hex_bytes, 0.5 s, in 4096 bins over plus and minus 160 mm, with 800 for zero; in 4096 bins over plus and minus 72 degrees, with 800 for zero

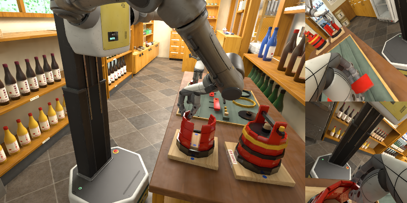R 144 331 596, -2 100 4, -69 -4 72, 8, tips 16 37 134, 25 62 135, 7 61 136, -11 46 60. L 326 406 1221, 1 100 0, 29 0 96, 26, tips 15 -28 134, 25 -71 135, 6 -70 135, -11 -46 60. Base. Camera 1267, 2 43 90, 100 -4 0

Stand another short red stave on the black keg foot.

80080A76A800800800C9A7EE7A17F780385780180386C7F57FF7FE84672B3595D18AF6168B0E3D7F37FE801800800800800800800800800800800800800
